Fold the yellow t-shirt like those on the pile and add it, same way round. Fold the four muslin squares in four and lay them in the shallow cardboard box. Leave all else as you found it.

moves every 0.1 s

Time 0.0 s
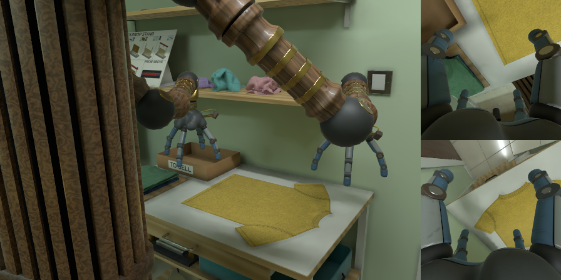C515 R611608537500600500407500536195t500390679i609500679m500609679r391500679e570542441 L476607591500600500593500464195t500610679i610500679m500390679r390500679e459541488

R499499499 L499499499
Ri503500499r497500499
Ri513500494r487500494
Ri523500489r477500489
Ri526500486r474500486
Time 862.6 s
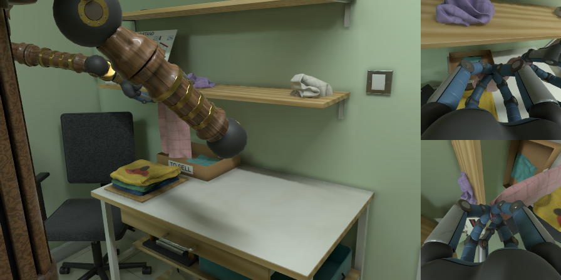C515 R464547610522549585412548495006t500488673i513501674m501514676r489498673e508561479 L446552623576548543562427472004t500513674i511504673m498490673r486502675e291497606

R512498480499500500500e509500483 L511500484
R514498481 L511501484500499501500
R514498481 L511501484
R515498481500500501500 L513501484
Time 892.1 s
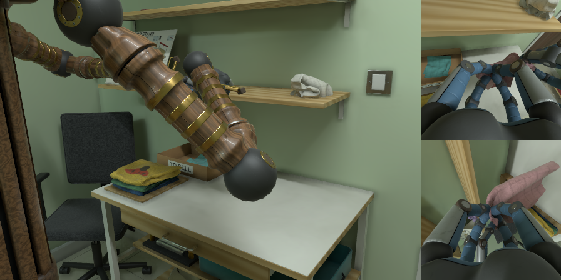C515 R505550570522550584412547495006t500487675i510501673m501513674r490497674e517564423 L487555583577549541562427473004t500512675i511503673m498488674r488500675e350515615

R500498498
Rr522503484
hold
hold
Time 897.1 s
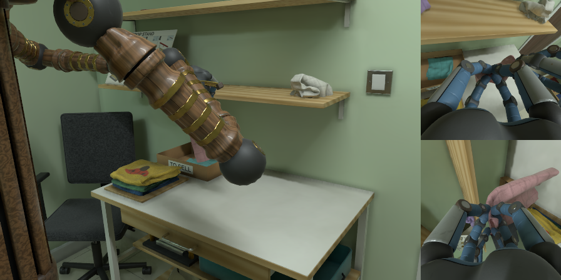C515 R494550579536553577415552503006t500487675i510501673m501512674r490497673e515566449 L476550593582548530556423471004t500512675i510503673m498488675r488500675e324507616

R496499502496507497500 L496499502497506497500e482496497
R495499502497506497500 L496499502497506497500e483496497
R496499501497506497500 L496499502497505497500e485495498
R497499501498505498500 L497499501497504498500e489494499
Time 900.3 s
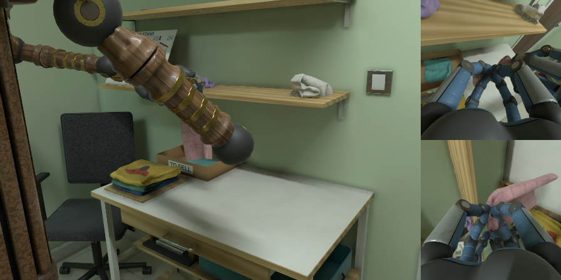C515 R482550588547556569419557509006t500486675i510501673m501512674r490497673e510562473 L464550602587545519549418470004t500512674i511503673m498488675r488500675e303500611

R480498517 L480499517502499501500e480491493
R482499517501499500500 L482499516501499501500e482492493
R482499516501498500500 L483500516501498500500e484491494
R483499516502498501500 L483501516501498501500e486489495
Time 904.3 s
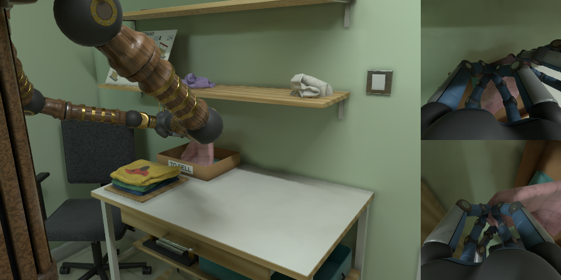C515 R487597663537529588423562512006t500487675i510501673m501512674r490497673e492556502 L470601675585527544547424456004t500512674i511503673m498488675r488499675e322549596

R516502518499500501500 L515502518499500501500
R517501517 L515501518
R515499515499500501500 L514500516
R512500512 L512500513500499501500
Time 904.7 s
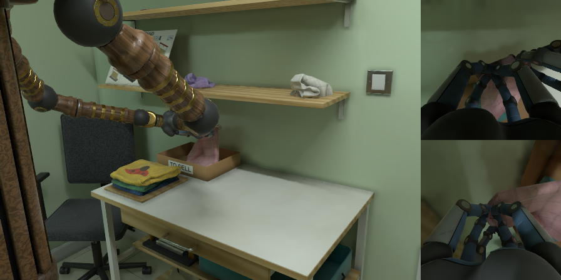C515 R494599671537531588422562511006t500487675i510501673m501512674r490497673e489551510 L476602684585529543548423457004t500512674i511503673m498488675r488499675e333547600

R510498509 L508499509
R507498505 L505498506
R504498501 L503498502
R501498499
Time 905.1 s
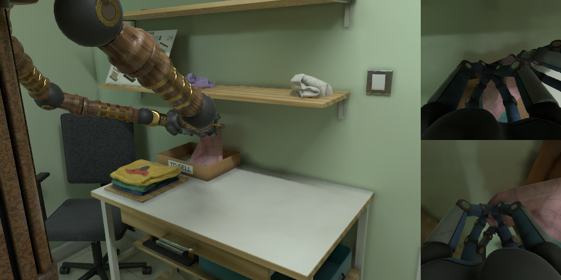C515 R497599675537531588422562511006t500487675i510501673m501512674r490497673e488548513 L479602687585529544548424457004t500512674i511503673m498488675r488499675e338545601

hold
hold
hold
hold
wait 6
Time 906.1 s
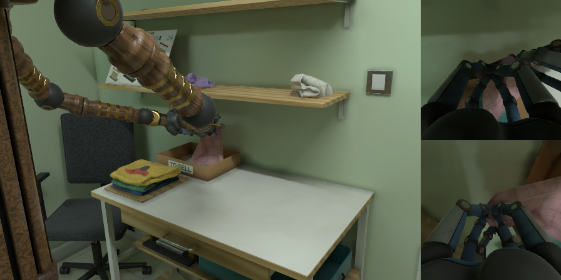C515 R497599675537531588422561511006t500487675i510501673m501512674r490497673e488548513 L479602687585529544549424457004t500512674i511503673m498488675r488499675e338545601

R496500495 L496499497500500500500
R492501492 L492499494
R489503489501500500500 L488498491501500499500
R486503486502500499500 L486498488
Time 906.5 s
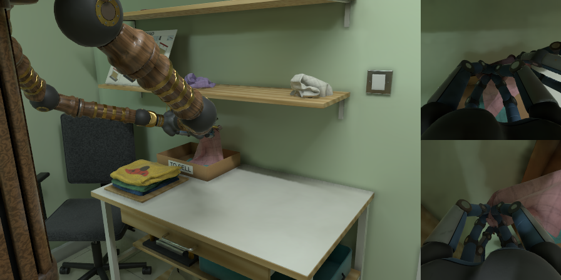C515 R493601672537531588422562511006t500487675i510501673m501512674r490497673e488550511 L475602685585529544548424457004t500512674i511503673m498488675r488499675e333546600

R485503484 L486499487501500499500
R487501483502500499500 L487498486502500499500
R487500483502500498500 L488498485502500499500
R488498483502500498500 L488497484502500498500
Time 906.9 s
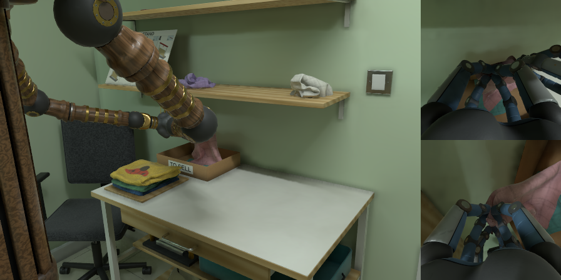C515 R487601665537528589423563513006t500487675i510501673m501512674r490497673e488556505 L469602679585526545547424455004t500512674i511503673m498488675r488499675e325550596

R487497483503500498500 L487496483502500498500
R487497482e501508490 L487494483502500498500
R488496482502500499500 L487493484503500498500
R489495483503500498500 L487492484
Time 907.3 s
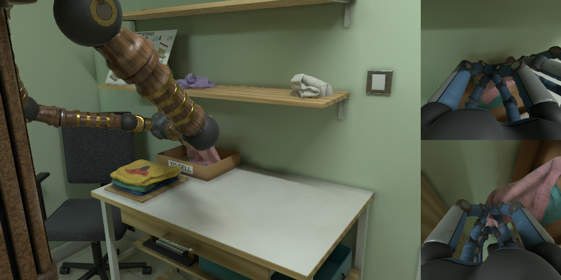C515 R481600658538524589425564515006t500487675i510501673m501512674r490497673e490561499 L464600671586522546545424453004t500512674i511503673m498488675r488499675e317555589

R488495484 L488492484501500499500
R489493485 L489490486
R490492485 L490489486
R489489485499500501500 L490487486500501501500
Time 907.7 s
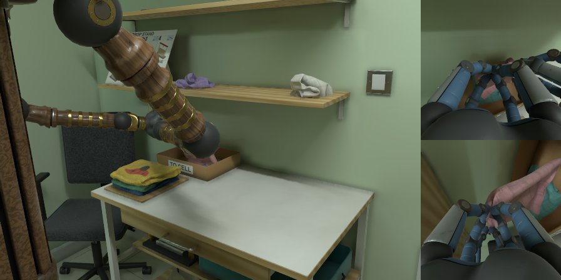C515 R476597651538523589425564515006t500487675i510501673m501512674r490497673e490565494 L459596665586522546545424453004t500512674i511503673m498488675r488499675e309555586

R491486486 L490485486
R490486486499500501500 L490484487499500501500
R491486487 L491484488
R492485488499500501500 L492483489499500501500
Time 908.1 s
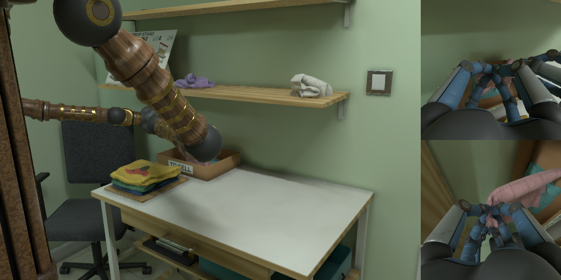C515 R472591646538525589424564514006t500487675i510501673m501512674r490497673e491566490 L455589659586523546545424453004t500512674i511503673m498488675r488499675e301548588

R493484489499499501500e507497499 L492482490498500502500
R493484489498500501500 L493482490498500502500
R494483490498500502500 L493481490498500502500
R494482491498500502500 L494481491498500502500
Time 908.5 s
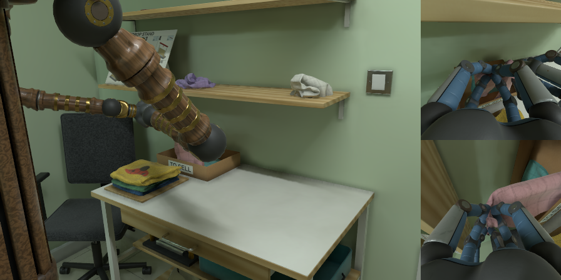C515 R469584642537529588423562512006t500487675i510501673m501512674r490497673e494566489 L451582655585527545548424456004t500512674i511503673m498488675r488499675e295538592

R495483492498500501500 L495481493498500502500
R496485493498500501500 L496484494
R498488495 L497487495499501501500
R499492496500500501500 L498490497
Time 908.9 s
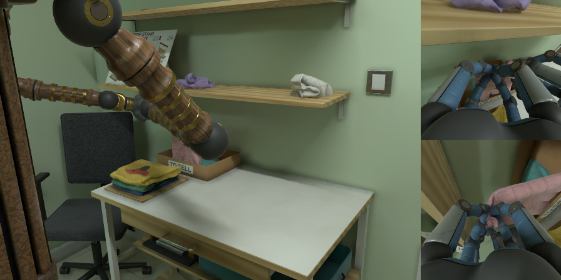C515 R467579640537532588422561511006t500487675i510501673m501512674r490497673e496564489 L450576653585530544549424457004t500512674i511503673m498488675r488499675e293528596

R499495497 L499494499499500500500
hold
hold
R500499498 L500499499
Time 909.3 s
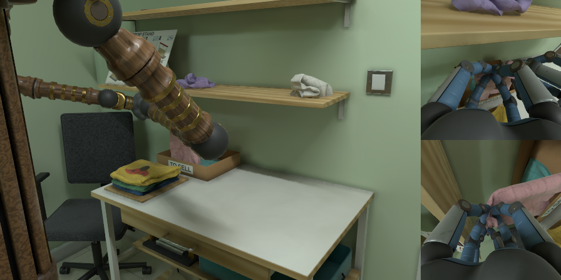C515 R467578640537532588421561511006t500487675i510501673m501512674r490497673e496564489 L450575653585530543549423458004t500512674i511503673m498488675r488499675e292526597

hold
hold
hold
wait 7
R500499498498500501500
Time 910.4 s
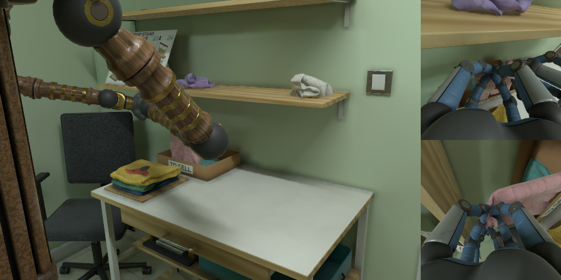C515 R467578639537532587421561511006t500487675i510501673m501512674r490497673e496564489 L450575653585530543549423458004t500512674i511503673m498488675r488499675e292527597

R500499498496500502500 L500499498500500501500
R499498498495501504500 L500500498499501501500
R499499497493501505500 L500500498498501501500
R499499497492501505500 L500500498498501501500
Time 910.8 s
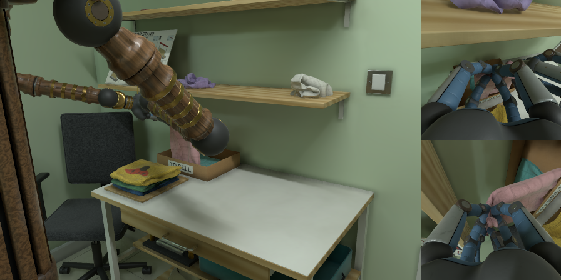C515 R467579639535542583418557506006t500487675i510501673m501512674r490497673e496562491 L449576653585532542549423459004t500512674i511503673m498488675r488499675e292524598

R499498498492501505500 L501500498499502501500
R499498498493501505500 L501500499499502501500
R499499498493500505500 L500500499498501501500
R500499498492500505500 L500500498498501501500
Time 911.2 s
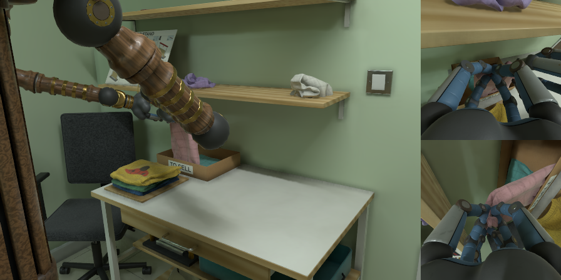C515 R466579639533554578414551501006t500487675i510501673m501512674r490497673e497559495 L450576653585534539549423460004t500512674i511503673m498488675r488499675e293520601

R500499497492501505500 L500500497498501501500
R499499497492501506500 L500500498498501501500
R499499498492501505500 L500500498499502501500
R499498499492501505500 L500500498499502501500
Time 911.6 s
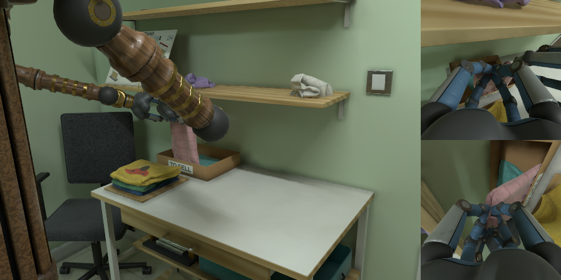C515 R466580638529566570410544496006t500486675i510501673m501512674r490497673e497555500 L450577652586536536549422461004t500512674i511503673m498488675r488499675e294517602

R499499498492501505500 L500500498498501501500
R500499498493501505500 L501500498498501500500
R500499498495501504500 L501500498499501500500
R500499498496500503500 L500500498499501501500
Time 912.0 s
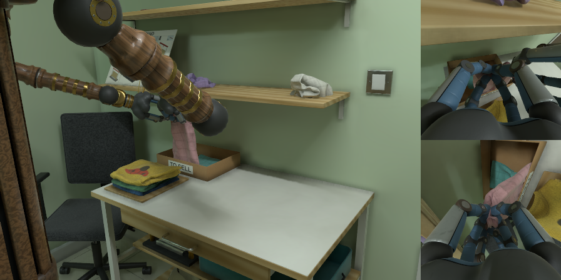C515 R465580638526574562408538494006t500486675i510501673m501512674r490496673e496552504 L450578652586538534549422462004t500512674i511503673m498488675r488499675e294514603

R500499498497500502500
R500498498498500501500
hold
hold
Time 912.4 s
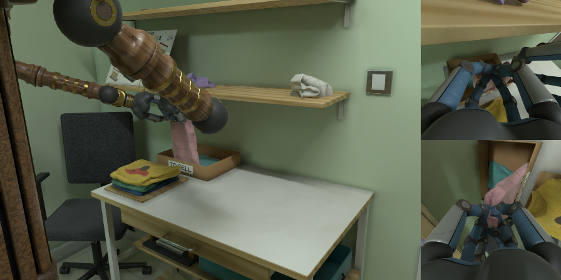C515 R465580638525576561407536493006t500486675i510501673m501512674r490496673e496550505 L450578652586538533550422462004t500512674i511503673m498488675r488499675e295513604

hold
hold
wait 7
R502503501501500500500 L502503501501500499500
R503506503502500500500 L503507504502500498500
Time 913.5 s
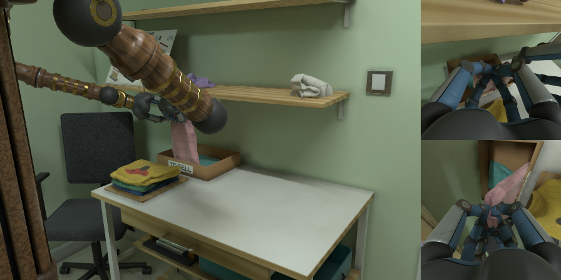C515 R466581638525575561407536493006t500486675i510501673m501512674r490496673e496551505 L450579653586537533549422461004t500512674i511503673m498488675r488499675e295514604

R505510506502500500500 L505511507503499498500
R508513508503500500500 L507514509504498497500
R509514509503499499500 L508515509504499497500
R509514509502499499500 L507515508504499498500
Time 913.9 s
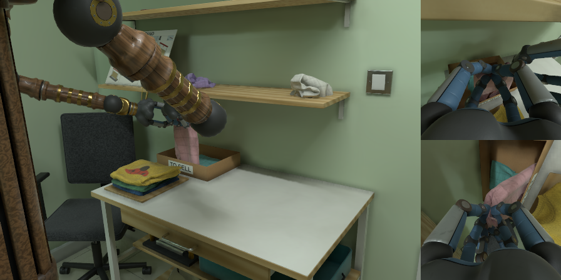C515 R469587643525573564407537494006t500486675i510501673m501512674r490496673e495552504 L453585658587532536547422458004t500512674i511503673m498488675r488499675e298527600

R509514509502499500500 L508515509503498498500
R509514509502499500500 L508515509503498498500
R510513510503499499500 L509514509503499498500
R511513510504499499500 L509514510503499498500
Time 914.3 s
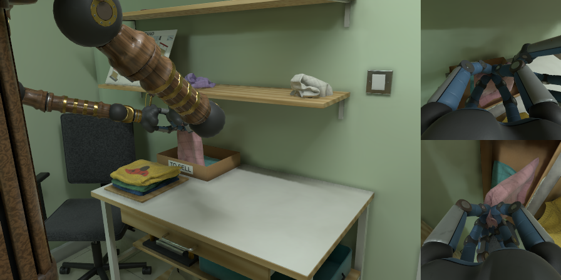C515 R473594648525571566408538494006t500486675i510501673m501512674r490496673e494553505 L457592663588528539545423455004t500512674i511503673m498488675r488499675e303539596

R511513510504499499500 L510514510503499498500
R511512510504499498500e498497504 L510512511503498498500
R511510511504499497500 L510511511
R512508512505499497500 L510510511501499499500
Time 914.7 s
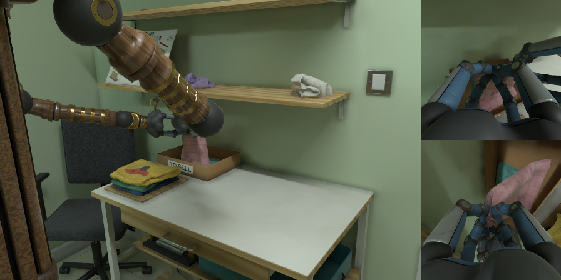C515 R477599654526566571409541495006t500486675i510501673m501512674r490496673e493552505 L461598668588525541544423454004t500512674i511503673m498488675r488499675e311549592

R513507513506499496500 L510507513501499500500
R513506513507499496500 L512506513501498500500
R513504513507500496500 L512505514
R513504513507500496500 L512504514
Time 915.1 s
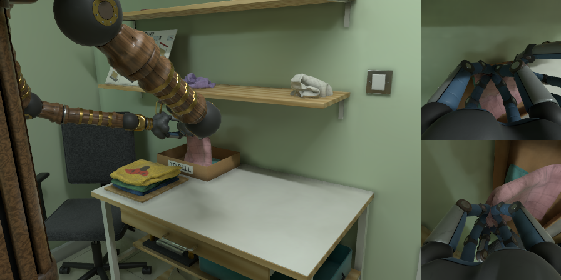C515 R483602661529557577412547498006t500487675i510501673m501512674r490497673e491553506 L467602675587525543544423454004t500512674i511503673m498488675r488499675e319552592

R513502514507499495500 L512501514500499501500
R513502514508500494500 L512501514
R514501514508500494500 L512500515500499501500
R513501514508500494500 L512500514499498501500
